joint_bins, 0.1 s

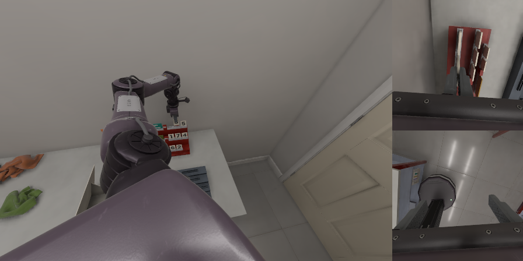R joints -19 125 23 122 -71 28 140, 399 -319 444, 0 0 -100, 0 -100 0, 110. L joints 57 83 -73 52 -75 7 -145, 341 695 249, 0 0 -100, -41 -91 0, 3. Torso joints 929. Base. Head 57 46. Camera 99 70 840, 37 58 -73, 84 -55 0

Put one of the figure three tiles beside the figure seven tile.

128 128 128 128 128 128 128 255 126 127 127 127 130 129 128 0 128 128 128 128 128 128
